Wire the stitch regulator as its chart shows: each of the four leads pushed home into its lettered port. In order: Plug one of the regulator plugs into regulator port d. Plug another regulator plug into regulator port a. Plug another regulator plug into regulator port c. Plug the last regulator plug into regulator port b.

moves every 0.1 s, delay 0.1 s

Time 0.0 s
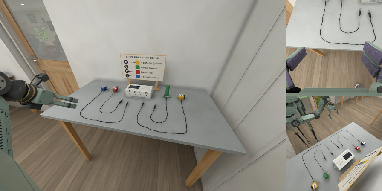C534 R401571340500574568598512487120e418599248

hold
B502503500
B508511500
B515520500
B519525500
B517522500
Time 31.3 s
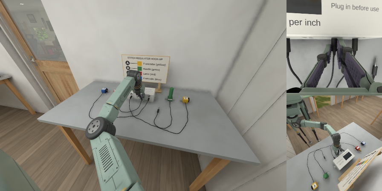C534 R496615412520593532597487479013e453590313

hold
hold
hold
hold
hold
R501491494
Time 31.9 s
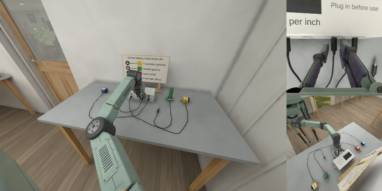C534 R496615412520593532597487479026e453590313

R503480487
R509473477501502499500
R517474468501503499500
R524480462501503499500
R528487461501503500500e491506491
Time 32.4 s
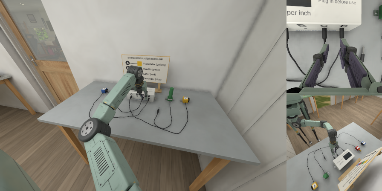C534 R501604401521592533596486476026e449588310

R531496461501503499500
R533503461501503499500
R533512463501503499500
R531519469501503499500
R522523479501503499500
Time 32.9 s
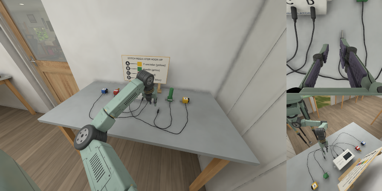C534 R517606381524590536595487471026e444594306

R512522490
R505514497
R503506499
R501501500500501500500
hold
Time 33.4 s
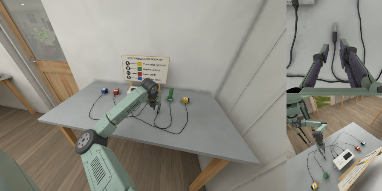C534 R522613377525590536594486469026e444600304

hold
R502504506498500500500
R505508511497500501500
R506513513497500501500
R506515511497500501500
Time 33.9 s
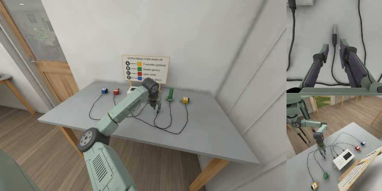C534 R523616380524591533594486469026e446599306

R505517508497501501500
R504518505497501501500
R503515502
R502511500
R501506499
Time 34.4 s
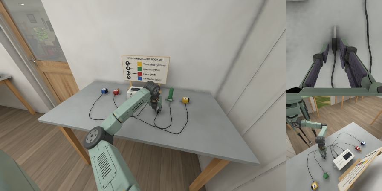C534 R525624383524593529594486469026e449601309

R500504500
hold
hold
R500502500499500500474
hold
hold
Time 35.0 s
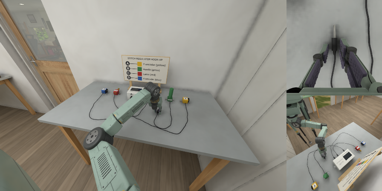C534 R525625383523593529594486469025e449602308

R501501500500500500500
hold
hold
R498496501
R495486502
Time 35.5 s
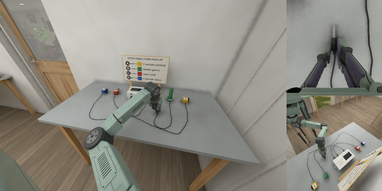C534 R525625383524593528594486469013e449602309

R487476504
R474470508500498500500e493485498
R462472513500497500500e491488495
R456480516500497500500
R453488517500496500500
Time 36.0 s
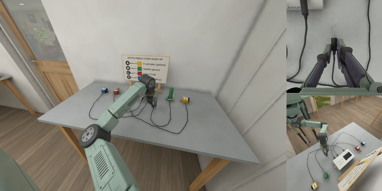C534 R513612387523593529595486471013e446594307

R451494518501496500500
R452499519501496500500
R452503521500496500500
R458507520500497501500
R467510518501497501500
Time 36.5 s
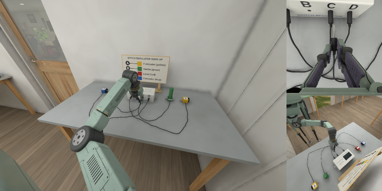C534 R490610396522593530596485477013e442593304

R479511514
R490510510
R497507505
R499504502
hold
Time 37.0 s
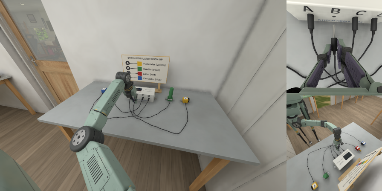C534 R480615402520593532597486479013e442593303

hold
hold
R502500506500501500500
R503500512500502500500
R504500514
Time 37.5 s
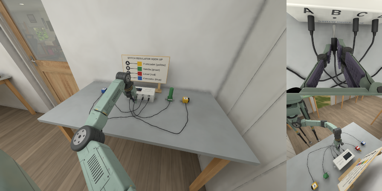C534 R481616405521593531597486478013e444592305

R503500513
R503499513
R503500515500500500500
R504500517
R504500518
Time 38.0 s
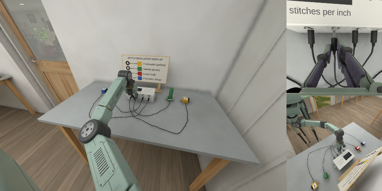C534 R482616411521593530596486478013e448590310

R504500514
R503500511
R502500507
hold
hold
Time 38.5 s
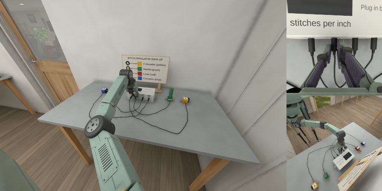C534 R483616415520593529597486478013e453588313

R501500501
R500500499
R500500498
hold
hold
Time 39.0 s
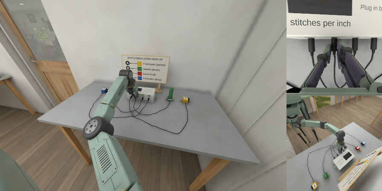C534 R483616414520593531597486478013e451589312

R500499499500500500513
hold
hold
R500500499
hold
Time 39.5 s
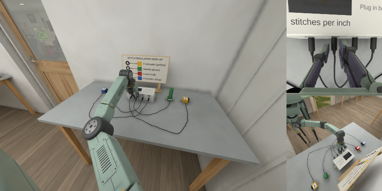C534 R483615414520593531597486478026e451588312

hold
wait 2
R499493495
R498484489500500500540
R498475482502500499540e487497490
R499472478503499499540e484499486
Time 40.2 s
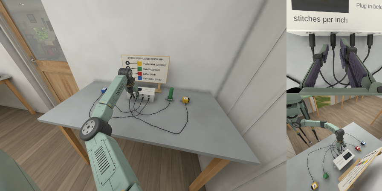C534 R482609410521592532597486478033e448587309

R500470475503499499540e483498484
R501471475502499499540e486495487
R501476477502499499540
R502480480502499500540
R502484484501499500540
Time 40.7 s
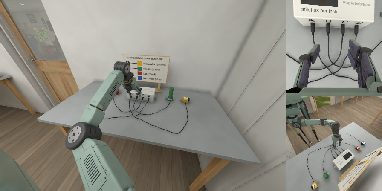C534 R483595398521590538597487479076e440585302

R502488488500500499540
R501494494500500499536
R500498498
hold
hold
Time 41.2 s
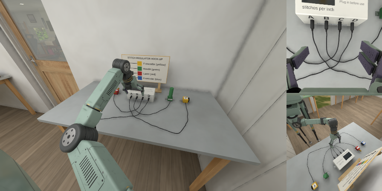C534 R483592394521590539597486480115e439585301

hold
hold
hold
hold
hold
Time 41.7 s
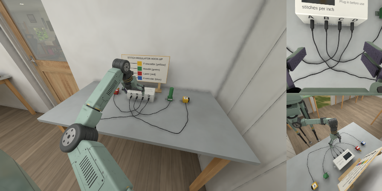C534 R483592394521590538597486480120e439585301

hold
hold
hold
